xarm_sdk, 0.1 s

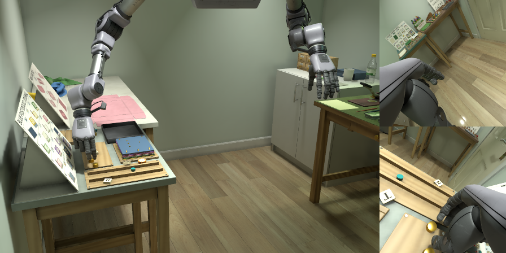R 226 -515 47, -6 5 -100, 99 16 -5, 26, tips 15 26 124, 22 67 125, 5 67 125, -11 40 66, -27 38 59. L 217 314 266, 0 0 -100, -100 0 0, 96, tips 15 12 123, 26 -105 124, 5 -106 125, -16 -106 122, -40 -102 103. Base. Camera 1489 -252 595, -94 7 -33, 8 100 0
right.set_servo_cartesian([225.9, -515.4, 47.3, -177.2, -3.6, 99.3])
right.set_gripper_position(231)
right.move_thumb(14.6, 26.3, 124.1)
right.move_index(22.3, 67.5, 125.2)
right.move_middle(5.0, 67.2, 125.1)
right.move_ring(-11.3, 40.3, 65.9)
right.move_little(-27.1, 37.9, 59.2)
left.set_servo_cartesian([216.9, 313.7, 265.8, -180.0, 0.0, -90.0])
left.set_gripper_position(850)
left.move_thumb(15.0, 12.0, 123.1)
left.move_index(25.9, -105.4, 124.4)
left.move_middle(5.0, -106.2, 125.3)
left.move_ring(-16.1, -106.3, 121.7)
left.move_little(-39.7, -102.0, 103.2)
base.move(0.0, 0.0, 0.0)

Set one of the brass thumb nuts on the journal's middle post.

right.set_servo_cartesian([236.8, -519.3, 41.6, -180.0, -0.8, 105.2])
right.set_gripper_position(232)
right.move_thumb(14.6, 26.1, 124.1)
right.move_index(22.7, 67.5, 125.2)
right.move_ring(-11.4, 40.3, 66.0)
right.move_little(-27.3, 37.6, 59.0)
base.move(0.2, 0.0, 0.0)
